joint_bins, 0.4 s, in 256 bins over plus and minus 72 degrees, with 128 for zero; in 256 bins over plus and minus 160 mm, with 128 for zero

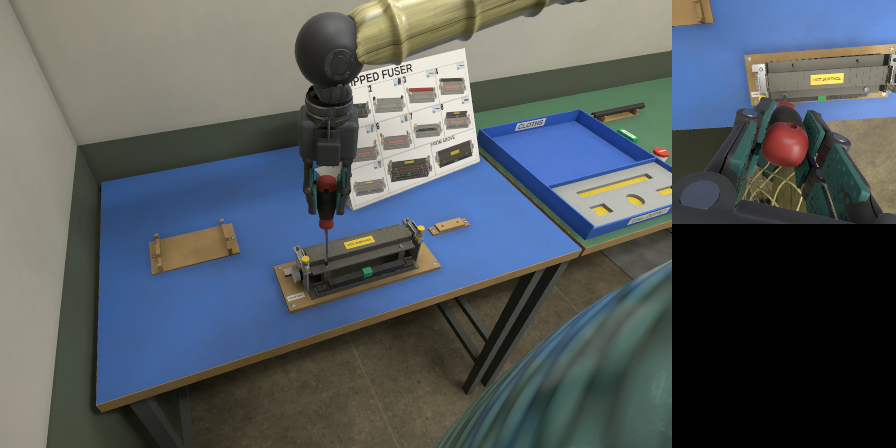R joints 119 56 58 128 -81 -75 -75, 575 -219 240, 0 0 -100, -62 -78 -1, 31. Torso joints 703. Base. Camera 174 101 671, 55 -47 -69, -63 -78 3

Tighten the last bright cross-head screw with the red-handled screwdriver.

131 127 125 128 129 130 205 49 128 128 128 128
